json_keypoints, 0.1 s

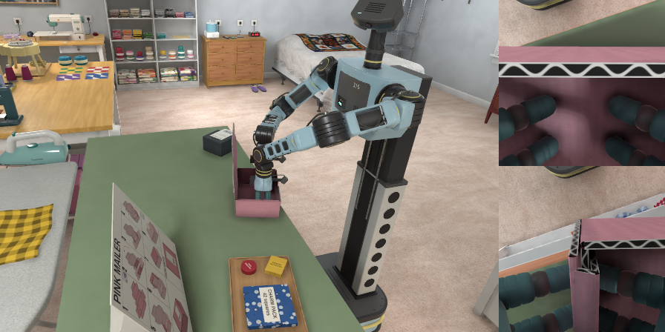R 403 -104 869, 0 0 -100, 32 95 0, 4, tips 19 -9 106, 19 11 106, -19 12 107, -19 -7 109. L 452 31 857, 0 0 -100, 31 95 0, 37, tips 19 26 111, 19 -26 111, -19 -26 111, -19 26 111. Base. Camera 874 1073 1655, -29 -82 -49, -95 31 4
{"right": {"points": [402.3, -103.8, 988.7, 398.8, -115.2, 868.7, 406.3, -92.8, 868.7], "thumb": [18.6, -8.7, 106.4], "index": [18.6, 11.1, 106.4], "middle": [-18.6, 11.6, 106.7], "ring": [-18.6, -6.7, 109.0]}, "left": {"points": [451.4, 31.4, 977.5, 460.4, 58.3, 857.5, 442.9, 4.4, 857.5], "thumb": [18.6, 26.4, 110.7], "index": [18.6, -26.4, 110.7], "middle": [-18.6, -26.5, 110.7], "ring": [-18.6, 26.5, 110.8]}, "base": [0.0, 0.0, 0.000]}

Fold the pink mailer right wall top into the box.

{"right": {"points": [403.5, -104.4, 986.2, 400.3, -114.3, 866.2, 406.4, -95.2, 866.2], "thumb": [18.6, -12.7, 109.4], "index": [18.6, 3.2, 98.4], "middle": [-18.6, 2.6, 97.6], "ring": [-18.6, 12.3, 94.0]}, "left": {"points": [451.1, 32.3, 968.2, 460.9, 61.8, 848.1, 441.3, 2.5, 848.2], "thumb": [18.6, 31.2, 112.8], "index": [18.6, -32.8, 113.6], "middle": [-18.6, -30.5, 112.7], "ring": [-18.6, 28.5, 111.8]}, "base": [0.0, -0.1, 0.000]}
